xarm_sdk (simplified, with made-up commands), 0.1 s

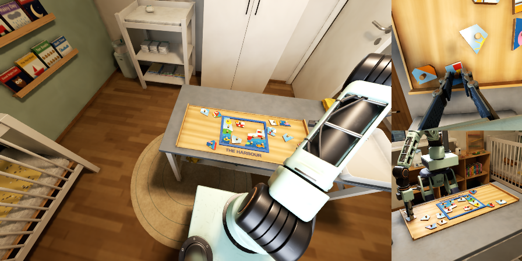R 470 -380 37, 0 0 -100, 98 19 0, 24. Base. Camera -11 149 727, 54 11 -83, 20 -98 0
arm.set_servo_cartesian([469.8, -379.8, 37.1, -179.8, 0.1, 100.8])
arm.set_gripper_position(147)
base.move(0.0, 0.0, 0.0)

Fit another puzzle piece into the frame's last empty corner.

arm.set_servo_cartesian([469.8, -379.8, 37.3, -179.8, 0.1, 100.8])
arm.set_gripper_position(0)
